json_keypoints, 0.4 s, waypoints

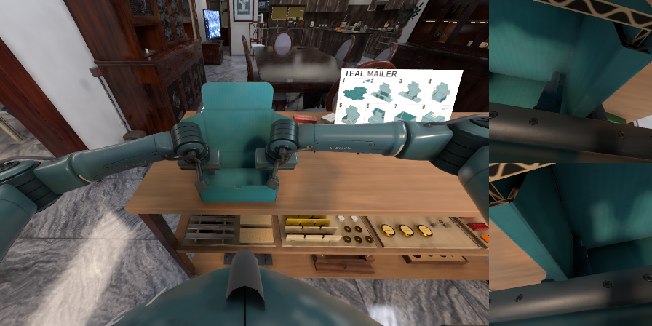R 499 -87 839, 40 0 -91, -1 100 -1, 9. L 498 124 841, 44 1 -90, -1 100 1, 30. Base. Head 0 42. Camera 110 -1 1224, 75 0 -67, 0 -100 0
{"right": {"points": [450.6, -86.5, 948.6, 499.3, -101.4, 839.0, 499.1, -72.2, 838.8]}, "left": {"points": [445.0, 122.7, 948.8, 497.5, 149.0, 841.2, 498.0, 99.0, 840.8]}, "base": [0.0, 0.0, 0.000], "head": [0.002, 0.731]}

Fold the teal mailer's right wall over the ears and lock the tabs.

{"right": {"points": [451.2, -85.2, 934.9, 499.5, -99.3, 825.1, 499.3, -71.9, 824.9]}, "left": {"points": [442.8, 122.3, 926.8, 501.6, 154.8, 824.3, 502.0, 104.9, 820.9]}}
